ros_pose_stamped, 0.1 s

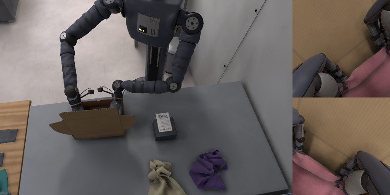R 652 -147 54, 14 29 -95, 80 53 27, 0, tips 14 37 125, 22 50 126, 4 51 126, -13 48 122, -28 50 109. L 589 -29 56, 48 10 -87, -83 -27 -49, 0, tips 16 -37 124, 21 -51 126, 4 -50 125, -13 -47 122, -28 -50 109. Base. Camera 963 301 1196, -47 -16 -87, -37 93 3
right_pose: {position: {x: 0.6520, y: -0.1472, z: 0.0544}, orientation: {x: -0.458, y: -0.874, z: -0.160, w: 0.006}}
right_gripper: {position: 0.0000}
right_thumb: {thumb_x: 0.0137, thumb_y: 0.0369, thumb_z: 0.1247}
right_index: {index_x: 0.0219, index_y: 0.0500, index_z: 0.1256}
right_middle: {middle_x: 0.0039, middle_y: 0.0512, middle_z: 0.1256}
right_ring: {ring_x: -0.0129, ring_y: 0.0479, ring_z: 0.1217}
right_little: {little_x: -0.0281, little_y: 0.0501, little_z: 0.1094}
left_pose: {position: {x: 0.5890, y: -0.0287, z: 0.0558}, orientation: {x: -0.778, y: 0.574, z: -0.168, w: 0.190}}
left_gripper: {position: 0.0000}
left_thumb: {thumb_x: 0.0155, thumb_y: -0.0374, thumb_z: 0.1242}
left_index: {index_x: 0.0213, index_y: -0.0515, index_z: 0.1260}
left_middle: {middle_x: 0.0041, middle_y: -0.0504, middle_z: 0.1250}
left_ring: {ring_x: -0.0126, ring_y: -0.0474, ring_z: 0.1219}
left_little: {little_x: -0.0278, little_y: -0.0498, little_z: 0.1093}
base: {forward: 0.0000, left: 0.0000, turn_left: 0.000}

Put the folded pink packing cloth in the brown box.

right_pose: {position: {x: 0.6521, y: -0.1473, z: 0.0544}, orientation: {x: -0.458, y: -0.874, z: -0.160, w: 0.006}}
right_gripper: {position: 0.0083}
right_thumb: {thumb_x: 0.0152, thumb_y: 0.0326, thumb_z: 0.1242}
right_index: {index_x: 0.0208, index_y: 0.0622, index_z: 0.1266}
right_middle: {middle_x: 0.0040, middle_y: 0.0629, middle_z: 0.1255}
right_ring: {ring_x: -0.0129, ring_y: 0.0619, ring_z: 0.1223}
right_little: {little_x: -0.0281, little_y: 0.0654, little_z: 0.1098}
left_pose: {position: {x: 0.5891, y: -0.0287, z: 0.0559}, orientation: {x: -0.778, y: 0.574, z: -0.169, w: 0.190}}
left_gripper: {position: 0.0085}
left_thumb: {thumb_x: 0.0150, thumb_y: -0.0320, thumb_z: 0.1241}
left_index: {index_x: 0.0212, index_y: -0.0621, index_z: 0.1255}
left_middle: {middle_x: 0.0039, middle_y: -0.0616, middle_z: 0.1250}
left_ring: {ring_x: -0.0131, ring_y: -0.0622, ring_z: 0.1219}
left_little: {little_x: -0.0284, little_y: -0.0675, little_z: 0.1103}
